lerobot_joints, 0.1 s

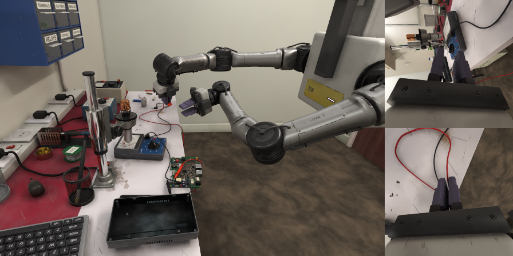R joints 84 17 -82 62 -116 110 99, 659 -185 98, -1 -41 -91, -85 -48 23, 5. L joints 60 -2 -76 88 -16 -107 167, 589 -65 101, 89 34 -30, -31 -2 -95, 20. Torso joints 180. Base. Camera 671 746 438, -13 -88 -45, -99 12 5
{"right_j1.pos": 84.0, "right_j2.pos": 17.5, "right_j3.pos": -82.2, "right_j4.pos": 62.3, "right_j5.pos": -115.9, "right_j6.pos": 109.6, "right_j7.pos": 98.7, "right_grip.pos": 5, "left_j1.pos": 60.2, "left_j2.pos": -1.9, "left_j3.pos": -75.9, "left_j4.pos": 88.1, "left_j5.pos": -16.3, "left_j6.pos": -106.6, "left_j7.pos": 166.7, "left_grip.pos": 21, "t1.pos": 180.5, "forward.pos": 0.0, "left.pos": 0.0, "turn_left.pos": 0.0}

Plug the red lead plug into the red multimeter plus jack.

{"right_j1.pos": 87.5, "right_j2.pos": 10.3, "right_j3.pos": -90.0, "right_j4.pos": 55.4, "right_j5.pos": -108.5, "right_j6.pos": 108.8, "right_j7.pos": 104.9, "right_grip.pos": 0, "left_j1.pos": 58.3, "left_j2.pos": -4.1, "left_j3.pos": -75.5, "left_j4.pos": 85.1, "left_j5.pos": -21.1, "left_j6.pos": -106.4, "left_j7.pos": 166.7, "left_grip.pos": 21, "t1.pos": 180.5, "forward.pos": 0.0, "left.pos": 0.0, "turn_left.pos": 0.0}
